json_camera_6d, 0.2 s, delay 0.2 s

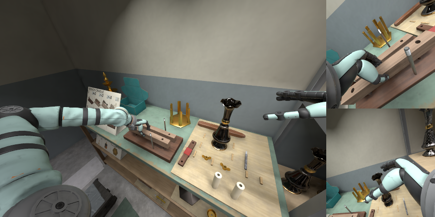R 257 -8 247, -53 -5 85, 75 -50 44, 81, tips 13 -10 103, 18 89 104, 3 90 105. L -99 142 636, 23 87 44, -53 49 -69, 23, tips 12 -22 104, 17 -57 105, 4 -57 105. Base. Head 33 24. Camera 1352, -9 -84 -54
{"right": {"position": [0.257, -0.008, 0.247], "rotation": [-0.405, -0.864, -0.298, 0.746, -0.501, 0.438], "gripper": 0.081, "thumb": [0.013, -0.010, 0.103], "index": [0.018, 0.089, 0.104], "middle": [0.003, 0.090, 0.105]}, "left": {"position": [-0.099, 0.142, 0.636], "rotation": [0.815, 0.073, -0.574, -0.530, 0.494, -0.689], "gripper": 0.023, "thumb": [0.012, -0.022, 0.104], "index": [0.017, -0.057, 0.105], "middle": [0.004, -0.057, 0.105]}, "base": [0.000, 0.000, 0.000], "head": [0.575, 0.426]}

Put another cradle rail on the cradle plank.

{"right": {"position": [0.258, -0.008, 0.247], "rotation": [-0.404, -0.865, -0.299, 0.746, -0.500, 0.439], "gripper": 0.081, "thumb": [0.013, -0.010, 0.103], "index": [0.018, 0.089, 0.104], "middle": [0.003, 0.090, 0.105]}, "left": {"position": [-0.099, 0.145, 0.637], "rotation": [0.805, 0.055, -0.590, -0.538, 0.486, -0.689], "gripper": 0.008, "thumb": [0.016, -0.049, 0.093], "index": [0.017, -0.038, 0.098], "middle": [0.004, -0.047, 0.101]}, "base": [0.000, 0.000, 0.000], "head": [0.575, 0.426]}
